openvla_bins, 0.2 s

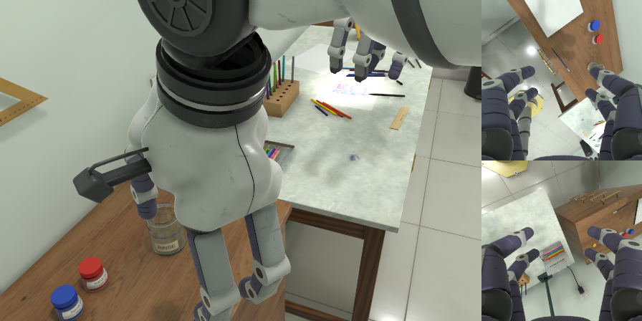R 269 -201 893, -20 90 39, -69 15 -71, 124, tips 29 -77 235, 29 72 235, -29 72 235, -29 -72 235. L -54 101 509, -13 65 75, -53 -68 50, 127, tips 29 78 235, 29 -75 235, -29 -75 235, -29 75 235. Camera 653, -6 -82 -57

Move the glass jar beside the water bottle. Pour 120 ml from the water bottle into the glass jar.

100 136 139 114 144 146 139 128 129 128 128 119 127 128 119 127 128 137 127 124 131 147 141 109 114 136 128 123 128 128 145 127 128 145 127 128 111 127
